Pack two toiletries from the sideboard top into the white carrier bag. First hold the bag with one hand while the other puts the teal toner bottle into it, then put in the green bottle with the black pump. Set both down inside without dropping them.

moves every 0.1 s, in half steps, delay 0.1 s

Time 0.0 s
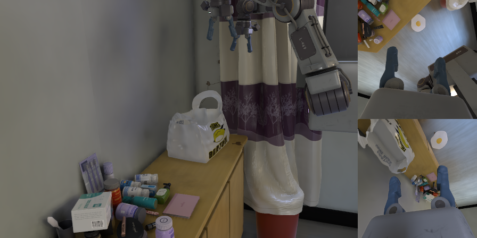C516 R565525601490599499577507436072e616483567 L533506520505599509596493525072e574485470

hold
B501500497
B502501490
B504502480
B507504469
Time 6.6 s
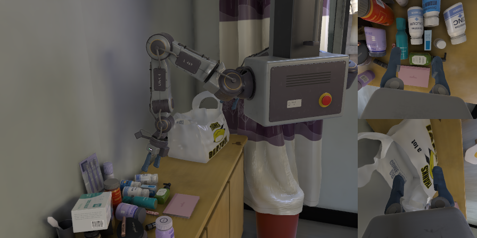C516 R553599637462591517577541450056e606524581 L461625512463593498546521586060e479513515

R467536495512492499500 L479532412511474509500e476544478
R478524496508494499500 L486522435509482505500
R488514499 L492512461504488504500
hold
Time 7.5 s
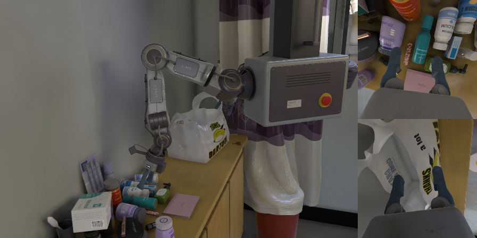C516 R548604636462590520579543456056e605528582 L458630499459591497533517593060e476519511

R490536505500500500490 L504534504500498500490
R485556508500498500500 L509562507
R483566510502498500486 L509580509500496500492
R487562509 L501586508
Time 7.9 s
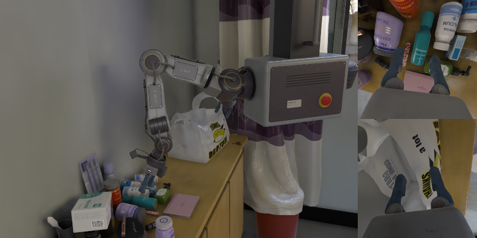C516 R546611637462590520579543457042e604535583 L459638500460591497532517593048e473526508

R490550505502500500492 L492580503
R494534503 L486564499
R496522502 L484550500
R498512502 L488530499
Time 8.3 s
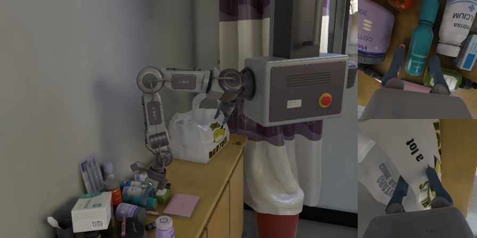C516 R545618638462590521579543457034e604543583 L458649500460591496531518593048e471537502

L494516501
hold
R500502500500500500466 L498502500500500500485
hold
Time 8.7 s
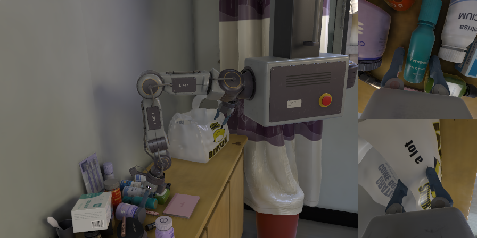C516 R545618638462590521579543457034e604544584 L457651500460591496531517593048e471539501

hold
L500500500
hold
hold
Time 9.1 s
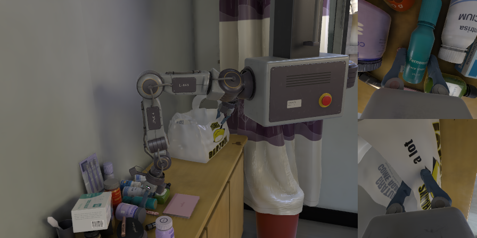C516 R545619638462590521579543457004e604544584 L457651500460591496531517593038e471539501

hold
hold
L500500500500500500490
hold
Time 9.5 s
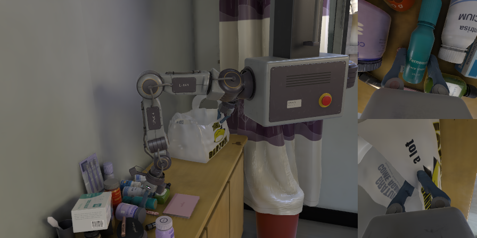C516 R545619638462590521579543457000e604544584 L457651500460591496531518593038e471539501

hold
hold
hold
hold
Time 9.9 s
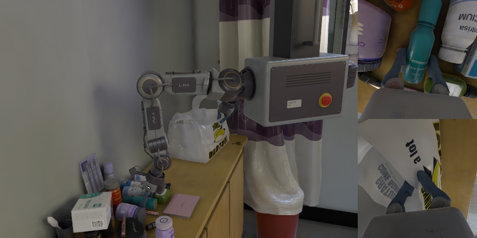C516 R545619638462590521579543457000e604544584 L457651500460591496531518593038e471539501

hold
hold
hold
hold
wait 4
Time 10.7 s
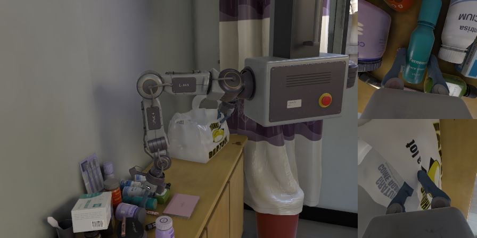C516 R545619638462590521579543457000e604544584 L457651500460591496531518593038e471539501

hold
hold
hold
hold
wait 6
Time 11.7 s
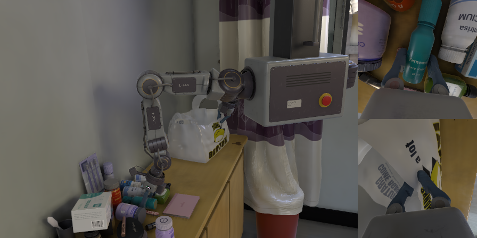C516 R545619638462590521579543457000e604544584 L457651500460591496531518593038e471539501

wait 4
L504484500
L510466501
L517438504
L519420512500504500500
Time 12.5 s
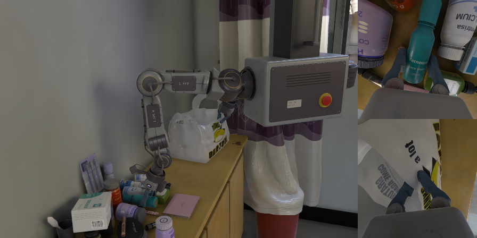C516 R545619638462590521579543457000e604544584 L458647500460591497531517593038e471535503

L521406532500512500500
L520400556500522498500e533398551
L518400583500534496500
L518402601498542496500
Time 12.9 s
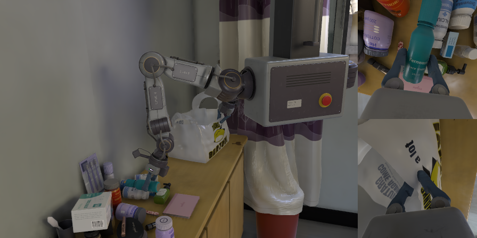C516 R545619638462590521579543457000e604544583 L461632507460592500540517590038e475520511

L517404611498548496500
L517404617498550496500e577404573
L516406619498550496500e587408570
L518406619496550496500
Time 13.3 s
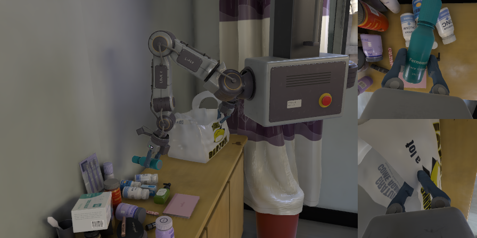C516 R545619638462590521579543457000e604544583 L463617525463592509562518577038e486504522

L518406621496550496500
L518406619496550496500
L520408621496550496500
L524412622498550496500
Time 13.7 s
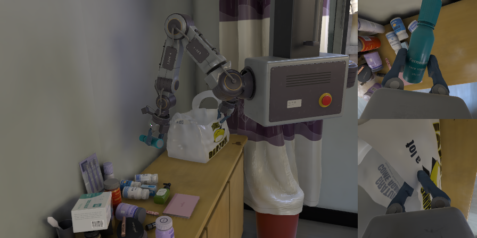C516 R545619638462590521579543457000e604544583 L466602543468593516580518557038e501493527

L528416626498550498500
L534422627498550498500
L541428629498548500500
L547436630500546500500
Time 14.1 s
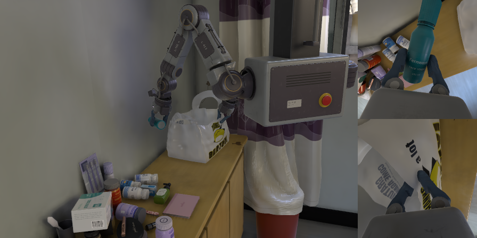C516 R545619638462590521579543457000e604544583 L471590563474594522592518534038e512487529

L555444631500544500500
L561454631502544500500
L567464632502542500500
L573472630504540500500
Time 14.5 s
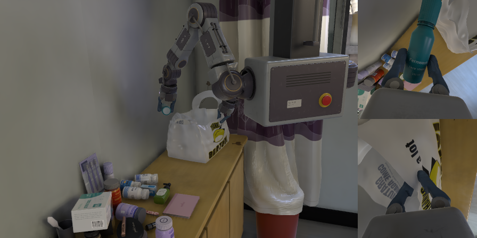C516 R545619638462590521579543457000e604544583 L480582583480594527598518511038e519487534

L579480629504536500500
L583488627506534499500
L585500626506534499500
L584512624506532497500
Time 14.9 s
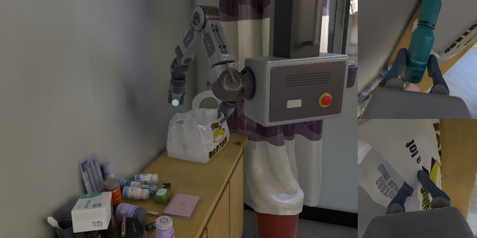C516 R545619638462590521579543457000e604544583 L492580603485594532598518492038e523491542

L582532621506532497500
L575554613508530497500
L564582600508526497500
L552604583508522497500
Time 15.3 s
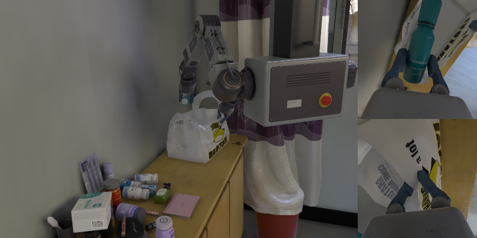C516 R545619638462590521579543457000e604544583 L504586622492593536596517476038e524500553

L536624565506518499500
L523636548506514499500
L511644535506510499500
L505648526506508499500
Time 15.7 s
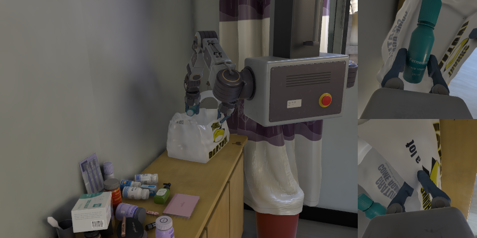C516 R545619638462590521579543457000e604544583 L509606631496592539593517468038e522515564

L498648522
L494648523504504500500
L488646523
L484640522
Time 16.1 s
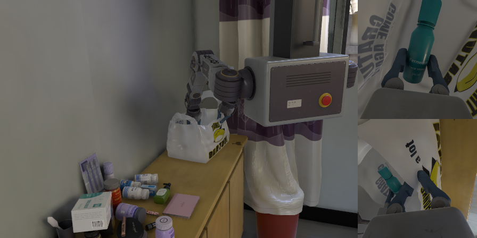C516 R545619638462590521579543457000e604544583 L509629635498592540592517465038e520536570

L483622516
L485602510
L490576505
L492556501
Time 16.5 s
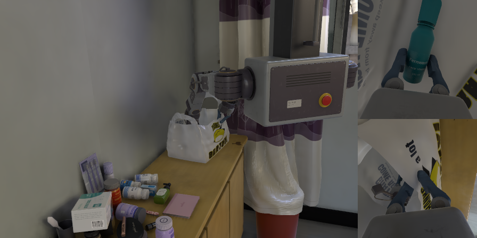C516 R545619638462590521579543457000e604544583 L508647638498592540592517466038e519556570

L494534499
hold
hold
L498502500
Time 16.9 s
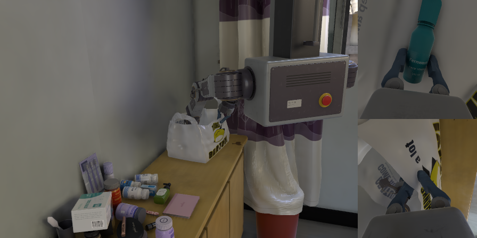C516 R545619638462590521579543457000e604544583 L507651637498591541592517466038e519561568

hold
hold
L500502500500500500511
hold
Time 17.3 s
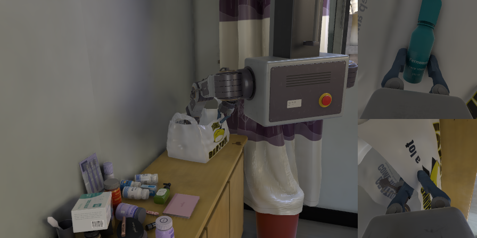C516 R545619638462590521579543457000e604544584 L507651637498591541592517466038e519561568

hold
L500500500
hold
hold
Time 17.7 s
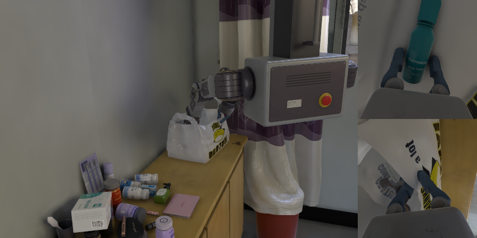C516 R545619638462590521579543457000e604544584 L507651637498591541592517466049e519562568

L498482498
L498462496
L499432494e500412516
L501408490e508384515
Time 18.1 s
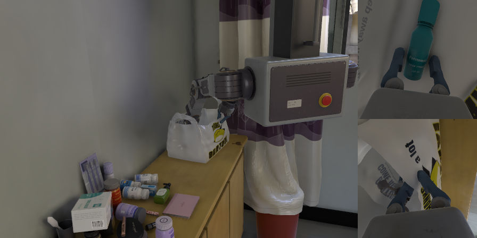C516 R545619638462590521579543457000e604544584 L507646637498591541592517466049e519555570

L506384483
L510366477
L511356473
L509352473
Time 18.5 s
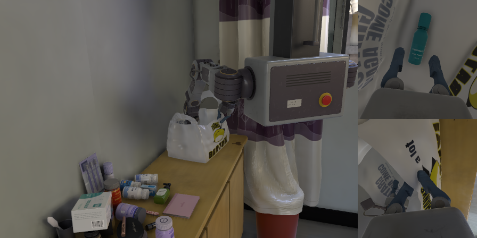C516 R545619638462590521579543457000e604544584 L508627634498591542592518466049e520533570

L505352471
L499352470
L490354463e510384441
L481360452
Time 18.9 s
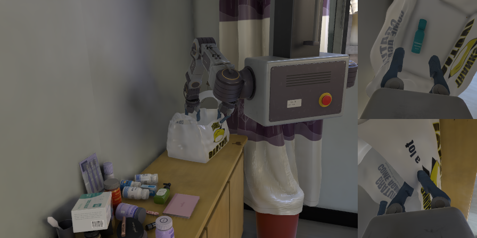C516 R545619638462590521579543457000e604544584 L508604630498591542592518466049e522513563

L469374433496498500500
L455390414496496502500
L444418395496496504500
L434446382494496505503
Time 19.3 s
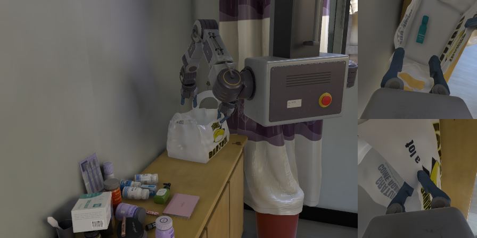C516 R545619638462590521579543457000e604544584 L502586618496591541593519467049e522497550

L430474374494496505500
L427496370494496505500
L429512366
L433522364496496502500e469480445
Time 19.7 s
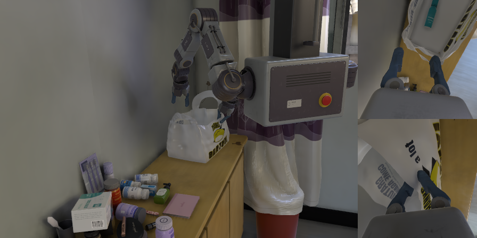C516 R545619638462590521579543457000e604544584 L491583598493592539593521469052e518490539

L437532363
L442538363498496500500
L451548364498496500500e458500464
L459554363e465510487
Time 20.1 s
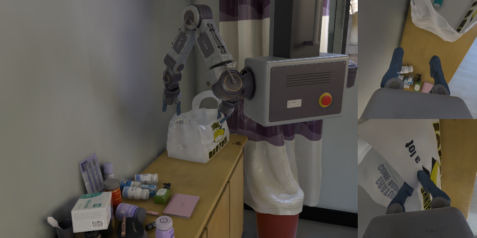C516 R545619638462590521579543457000e604544584 L482588577492592538593521470052e512488530

L465562365498498498500e463522508
L469564366500498498500e444530501
L473570370502498496500e425542495
L479574369502496496500e410552483
